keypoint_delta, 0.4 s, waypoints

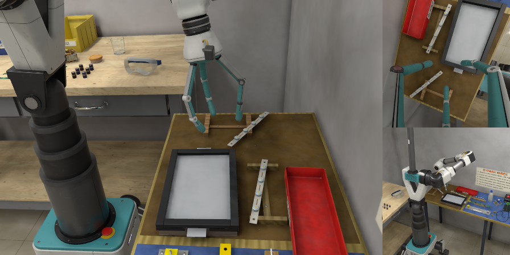R 34 413 708, 17 97 -15, -93 21 30, 87, tips 0 -48 200, 44 25 200, -44 25 200. Camera 1234, -4 52 85, 100 7 0

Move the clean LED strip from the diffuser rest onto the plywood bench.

R547538541444521531527487546t500520500i483490500m517490500
